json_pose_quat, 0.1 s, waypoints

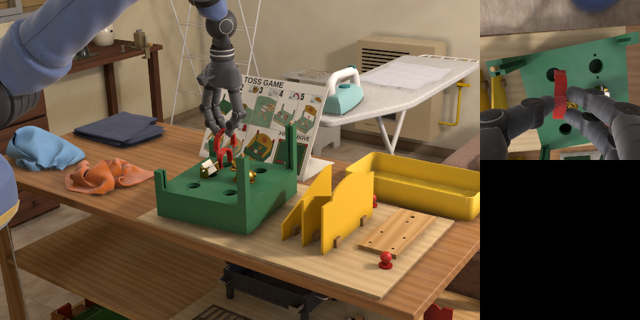R 478 -589 272, 2 2 -100, 47 88 3, 11, tips 0 -17 176, 15 16 178, -15 16 178. Base. Camera -1088 -1122 807, 89 28 -35, 29 -96 -4
{"arm": {"position": [0.478, -0.589, 0.272], "rotation": [0.005, 0.240, 0.971, 0.013], "gripper": 0.011, "thumb": [0.000, -0.017, 0.176], "index": [0.015, 0.016, 0.178], "middle": [-0.015, 0.016, 0.178]}, "base": [0.000, 0.000, 0.000]}

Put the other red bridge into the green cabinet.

{"arm": {"position": [0.494, -0.505, 0.209], "rotation": [0.006, 0.121, 0.992, 0.018], "gripper": 0.000, "thumb": [0.000, -0.005, 0.171], "index": [0.015, 0.005, 0.174], "middle": [-0.015, 0.006, 0.175]}}
